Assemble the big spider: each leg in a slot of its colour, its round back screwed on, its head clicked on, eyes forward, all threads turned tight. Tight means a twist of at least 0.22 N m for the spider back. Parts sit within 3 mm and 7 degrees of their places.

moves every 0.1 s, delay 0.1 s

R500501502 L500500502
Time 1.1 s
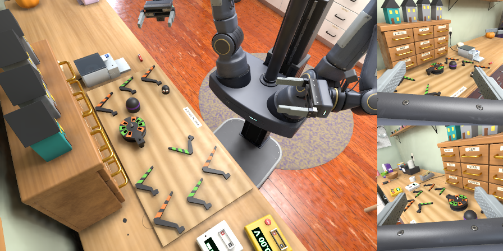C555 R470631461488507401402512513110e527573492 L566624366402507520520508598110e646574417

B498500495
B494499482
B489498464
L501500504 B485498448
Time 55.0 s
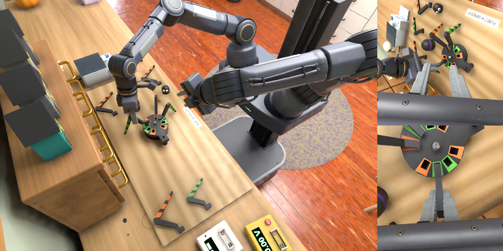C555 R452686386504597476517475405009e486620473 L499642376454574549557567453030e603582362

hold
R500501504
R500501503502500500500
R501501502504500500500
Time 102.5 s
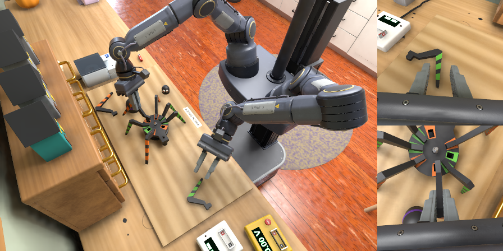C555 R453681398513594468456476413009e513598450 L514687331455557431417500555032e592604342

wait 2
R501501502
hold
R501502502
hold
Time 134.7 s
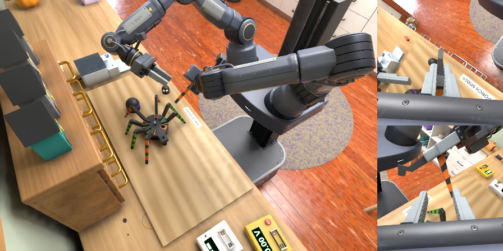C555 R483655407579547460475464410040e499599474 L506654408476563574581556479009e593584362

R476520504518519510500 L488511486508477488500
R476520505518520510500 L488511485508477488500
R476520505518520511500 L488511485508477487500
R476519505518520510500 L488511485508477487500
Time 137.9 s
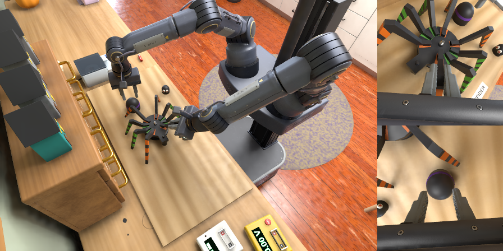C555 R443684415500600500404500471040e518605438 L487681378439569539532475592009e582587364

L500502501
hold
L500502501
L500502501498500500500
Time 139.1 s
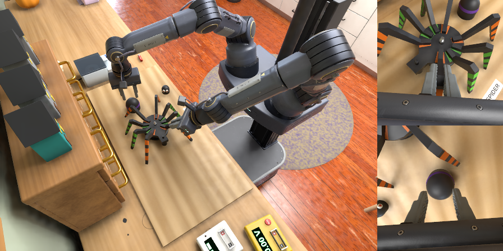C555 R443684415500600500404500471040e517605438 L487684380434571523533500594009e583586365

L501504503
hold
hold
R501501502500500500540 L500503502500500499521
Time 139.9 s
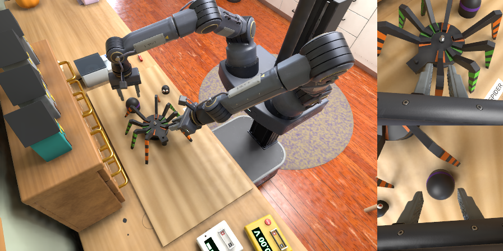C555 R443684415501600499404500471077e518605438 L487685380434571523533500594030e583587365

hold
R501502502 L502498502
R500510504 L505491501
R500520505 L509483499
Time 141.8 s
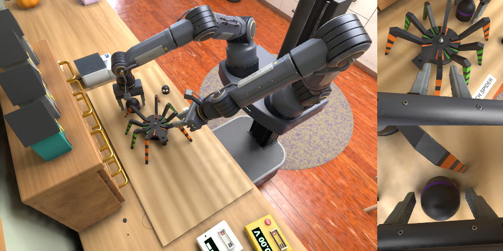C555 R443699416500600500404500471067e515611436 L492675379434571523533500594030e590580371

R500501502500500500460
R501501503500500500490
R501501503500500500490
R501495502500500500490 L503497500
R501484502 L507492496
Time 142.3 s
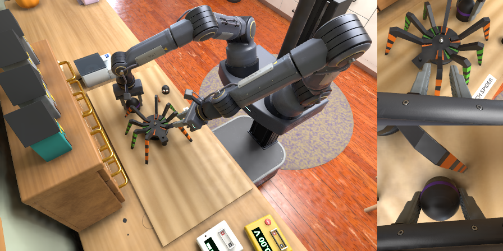C555 R443699416500600500404500471057e515610436 L492675378434571523533500594030e591580371

R502470500 L513486490
R505458498 L518480484
R509453493 L519479484
R513452489500498500500e512498493 L516482487
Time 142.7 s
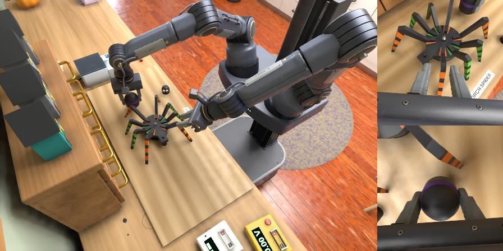C555 R445683414500600500404500471057e519604438 L499668372434571523533500595030e600577373

R517459484500490500500e513501490 L510489492
R521467479500477500500
R523479478500466500500e510503491
R525490475500459500500e511507487
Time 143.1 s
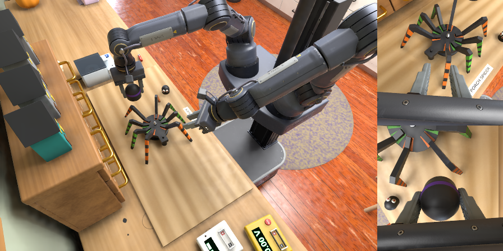C555 R453669406500600500417500444057e527600436 L501665370434571523533500594030e603576374

R527498474500456500500e510508487
R528501473500455500500e510511484
R527503474499456499500e509513484
R527506474500455499500
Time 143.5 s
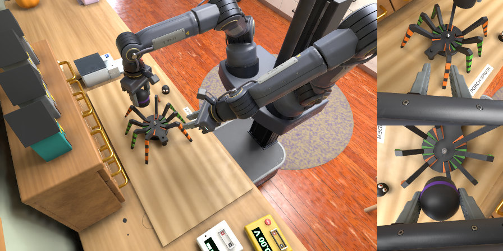C555 R464668394500600500467500405057e534600432 L501665370434571523533500594030e603576374

R521514480500462500500
R513526488499474500500
R507532495499486500500
R503530500
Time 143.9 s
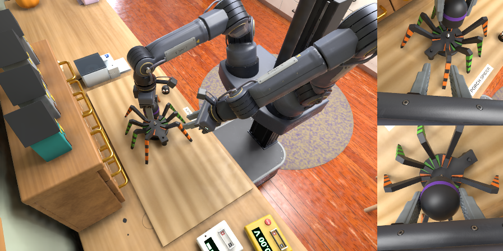C555 R470676387501600500507500400057e536602430 L501665370434571523533500594030e603576374

R501521502500499500500
hold
R500502502
hold
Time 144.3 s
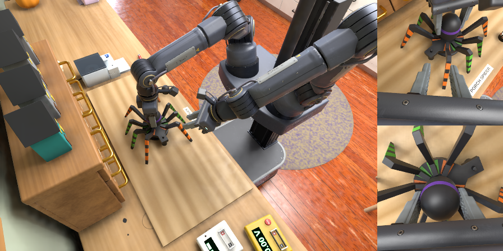C555 R470683387501600500509500400057e536603429 L501665370434571523533500594030e603576374

hold
R502501503
R502502504
R501504504
R501505503
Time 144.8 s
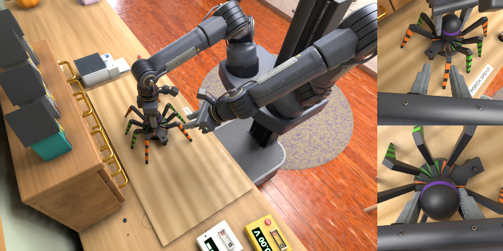C555 R470683387500600500509500400057e536603428 L501665370434571523533500594030e603576374

R501507502
R501508502500502501500
R500508502500514501500
R501506502499529500500
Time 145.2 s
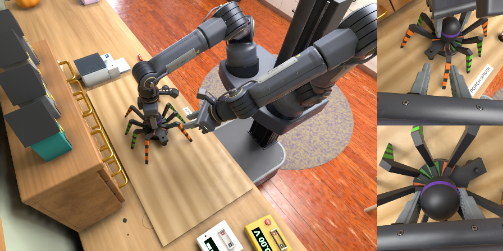C555 R470686387500600500506500400057e537604428 L501665370434571523533500594030e603576374

R501506502500543500500
R501506502500553500500
R501506503499557500500
R501506503500559500500
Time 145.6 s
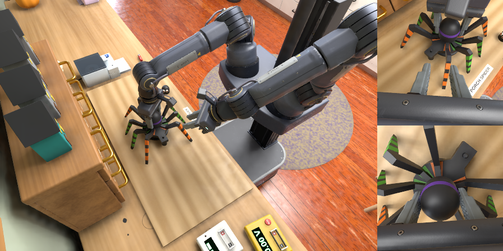C555 R470686387500600500445500417057e539607425 L501665370434571523533500594030e603576374

R501506503500560500500
R501506503499559500500
R501506503500559500500e502523487
R501506503500559500500e502525486
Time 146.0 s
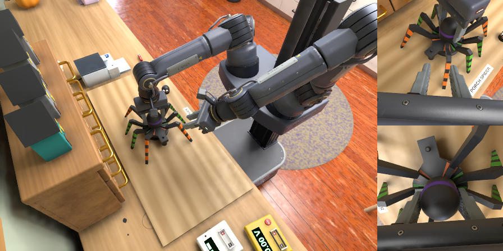C555 R470686387500600499400500496057e542611421 L501665370434571523533500594030e603576374

R502506503500560500500
R502506503500559500500
R502506503500560500500
R502506503500559500500
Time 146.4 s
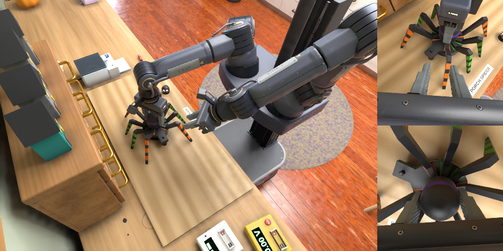C555 R470686387500600499424500565057e544616418 L501665370434571523533500594030e603576374

R502506503500560500500
R502506502500558500500
R502506502500559500500
R502506502500560500500
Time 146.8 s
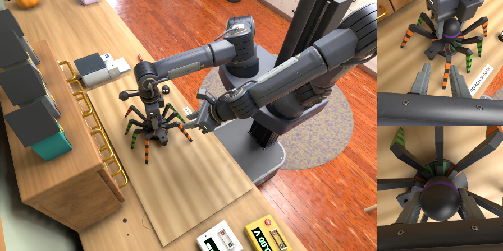C555 R470686387499600500509500600057e545620416 L501665370434571523533500594030e603576374

R502506502500559500500
R502506502500559500500e496521493
R502506502500559500500
R502506501499558500500
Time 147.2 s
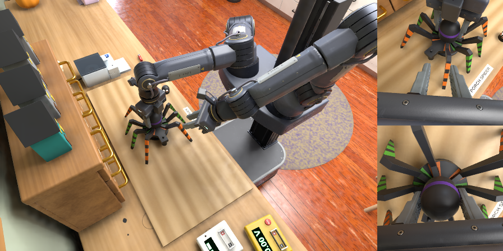C555 R470686387499600500581500559057e546624414 L501665370434571523533500594030e603576374

R502506501499560500500
R502506501499559500500
R502506501499559500500
R501506501499558500500
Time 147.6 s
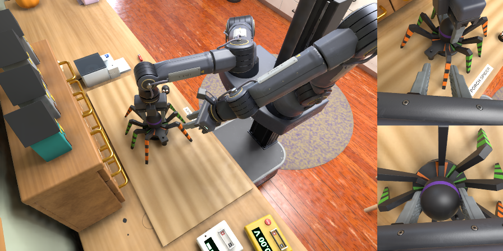C555 R470686387500600500598500478057e546627413 L501665370434571523533500594030e603576374

R501506501500549500500
R501506501500539500500e493517496
R501506501500522500500e495515497
R501506501500509500500e496510499
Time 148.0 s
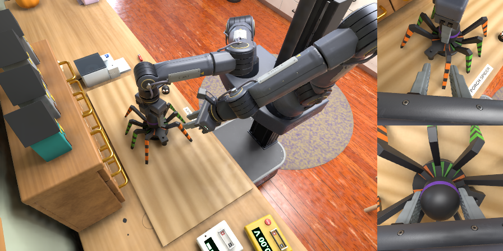C555 R470686387500600500573500432057e546629412 L501665370434571523533500594030e603576374

hold
hold
R501506501500500500511
hold
hold
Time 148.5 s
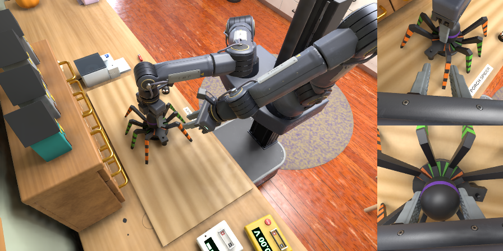C555 R470686387500600500570500429061e546629412 L501665370434571523533500594030e603576374

hold
hold
hold
R501500503499497501500
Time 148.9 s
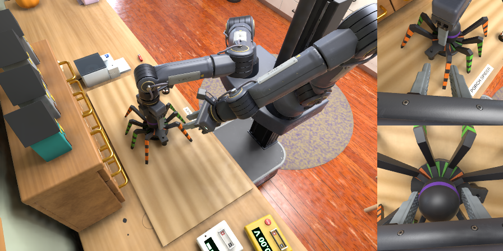C555 R470687387500600500570500429068e546630412 L501665370434571523533500594030e603576374

R501499503499486501500
R501498502500472500500
R501497502500458500500
R501498502500447500500
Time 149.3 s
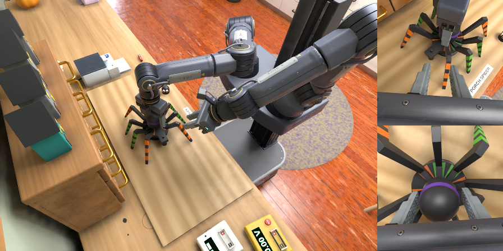C555 R470686387500600500595500469068e546628413 L501665370434571523533500594030e603576374

R501498502500443500500
R501498502500443500500
R500498502500442501500e492501501
R500500502500442501500
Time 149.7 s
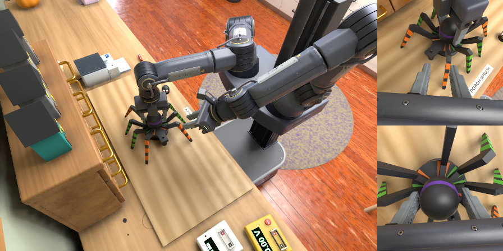C555 R470686387500600500592500540068e546624414 L501665370434571523533500594030e603576374

R501501502500442500500
R501500502500442500500
R500500502500442500500
R501500502500443500500
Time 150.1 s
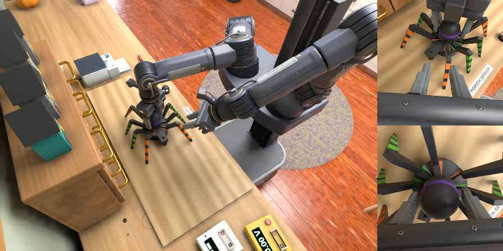C555 R470686387500600500522500598068e545620416 L501665370434571523533500594030e603576374

R501501502500443500500e492501502
R501501502500441501500
R500500502500442501500
R501500502500443500500
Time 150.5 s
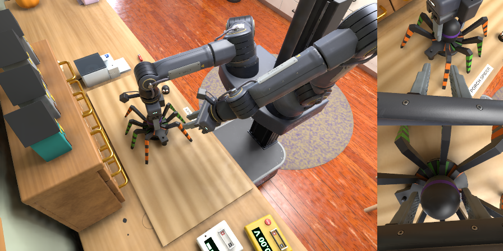C555 R470686387499600500450500587068e545617417 L501665370434571523533500594030e603576374

R500500503500442500500
R500500502500443500500e489501502
R500500502500443500500
R501501502500442500500
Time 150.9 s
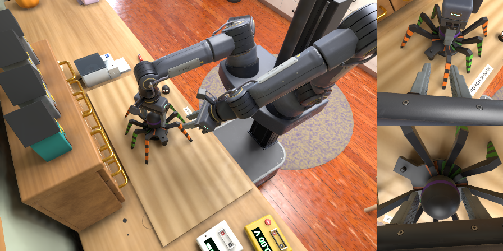C555 R470686387500600500401500511068e543613420 L501665370434571523533500594030e603576374

R501501503500443500500
R501500503500442500500
R501500502500441500500
R500500502500443500500
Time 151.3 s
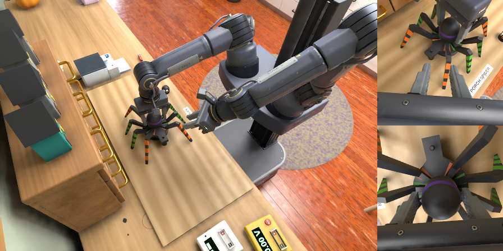C555 R470686387500600500425500433068e540608423 L501665370434571523533500594030e603576374

R500501502500442500500e488503502
R500501502500444500500
R501500502500451500500
R501500502500462500500
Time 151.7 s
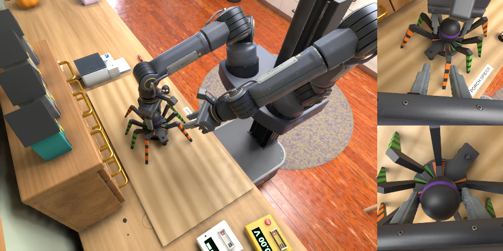C555 R470686387500600500485500401068e538605427 L501665370434571523533500594030e603576374

R501500502500479500500
hold
hold
R501501502
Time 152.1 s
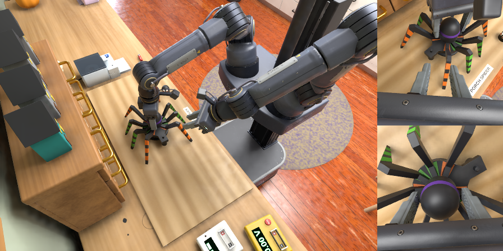C555 R470686387500600500504500400068e537604428 L501665370434571523533500594030e603576374

R501501502500500500460
R501501502500500500460
R501501502500500500460
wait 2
R501500502499500500490
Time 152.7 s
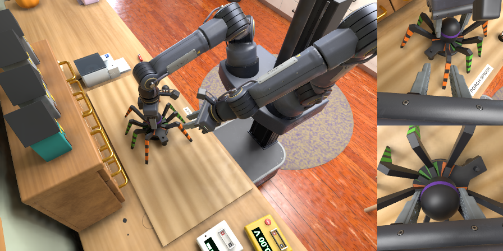C555 R470686387500600500503500400058e537604427 L501665370434571523533500594030e603576374

R501501502499502500490
R501504502500514500490
R501507502500529500500
R501507502499544500500
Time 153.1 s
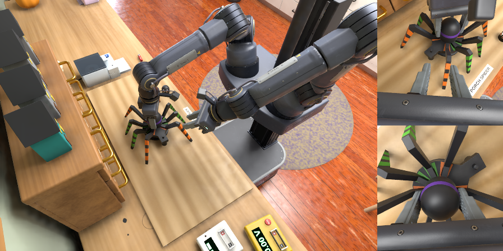C555 R470686387500600500483500401058e537605426 L501665370434571523533500594030e603576374

R501508502499553500500
R501508502499558501500
R501508503499558501500
R501508503499559500500e502524485
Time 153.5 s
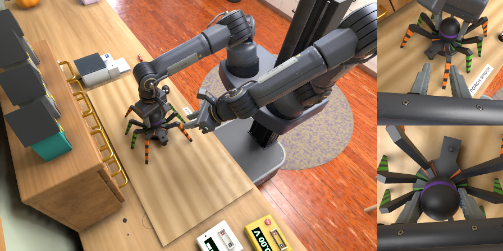C555 R470686387500600500419500441058e540609423 L501665370434571523533500594030e603576374

R501508503499560501500
R501508503500559501500
R501508503500560501500
R501508503500559501500
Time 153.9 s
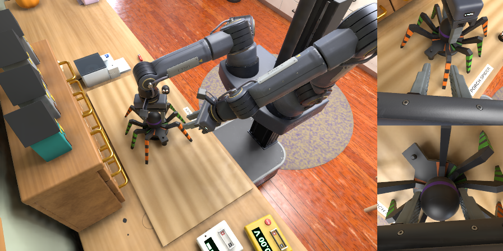C555 R470686387500600499402500522058e542613420 L501665370434571523533500594030e603576374

R502508503500559500500
R502508503500558500500
R502508503500559500500
R502508503500559500500
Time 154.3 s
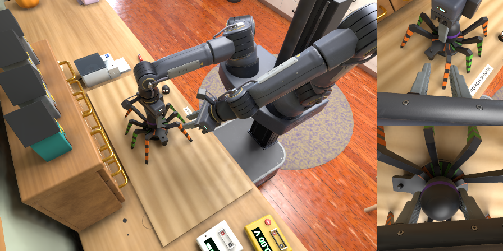C555 R470686387499600499462500592058e544617417 L501665370434571523533500594030e603576374

R502508503500558499500
R503508502500558499500e497523491
R503508502500559499500
R503508502500558499500
